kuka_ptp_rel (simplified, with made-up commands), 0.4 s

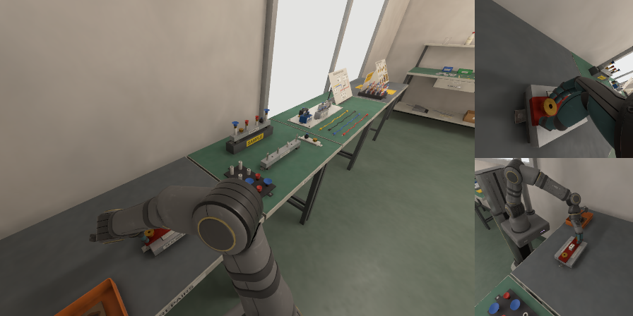R joints -1 20 36 107 -58 57 102, 478 158 65, 0 0 -100, 82 -57 0, 40, tips 12 13 104, 18 66 105, 4 66 105. Torso joints 496. Base. Camera 14 112 625, 69 -44 -58, -54 -84 0

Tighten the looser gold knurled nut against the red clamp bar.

PTP_REL {A1 9.72, A2 -9.59, A3 2.00, A4 4.60, A5 8.37, A6 -13.21, A7 -23.65}
GRIP(41.2)
SET_thumb({thumb_x 1.2, thumb_y -0.3, thumb_z -0.6})
